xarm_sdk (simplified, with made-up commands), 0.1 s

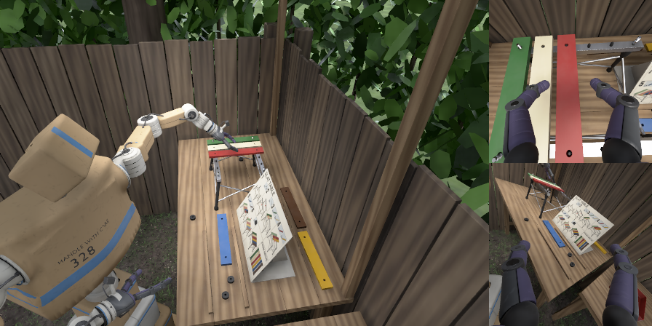R 274 3 292, 23 95 -22, 91 -13 39, 126, tips 0 -74 146, 0 74 147. L 215 834 265, 62 36 -70, 50 -87 -1, 66, tips 0 40 146, 0 -42 146. Base. Camera 732 -408 1151, -28 75 -60, 94 35 1
right.set_servo_cartesian([274.0, 2.9, 291.9, 119.1, -63.7, 139.8])
right.set_gripper_position(850)
right.move_thumb(0.0, -74.4, 146.1)
right.move_index(0.0, 73.6, 146.7)
left.set_servo_cartesian([215.2, 834.4, 264.8, -179.5, -45.8, 29.4])
left.set_gripper_position(443)
left.move_thumb(0.0, 40.2, 146.2)
left.move_index(0.0, -42.1, 146.4)
base.move(0.0, 0.0, 0.0)

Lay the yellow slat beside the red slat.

right.set_servo_cartesian([274.0, 2.8, 291.9, 119.3, -63.6, 139.7])
left.set_servo_cartesian([222.3, 797.4, 288.5, -179.3, -43.2, 23.6])
left.set_gripper_position(429)
left.move_thumb(0.0, 40.4, 146.2)
left.move_index(0.0, -40.2, 146.4)
base.move(0.0, -0.1, 0.0)
